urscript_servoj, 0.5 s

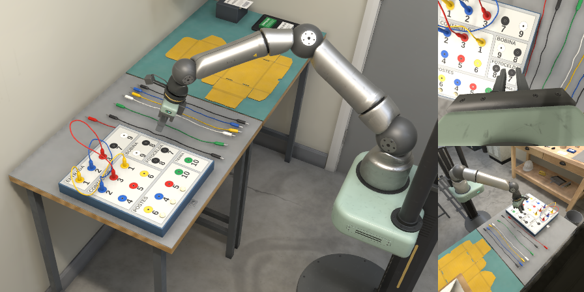R joints 12 56 53 72 128 -54 25, 718 203 144, 31 12 -94, 35 -94 -1, 21. Torso joints 493. Camera -1 1363 1284, 30 -68 -67, -89 -45 6
servoj([0.2028, 0.9733, 0.9214, 1.2603, 2.2380, -0.9423, 0.4313])
rq_move(207)
set_torso([0.493])

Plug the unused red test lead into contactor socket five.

servoj([0.1486, 1.1068, 0.8711, 1.0139, 2.4988, -1.5690, 0.5053])
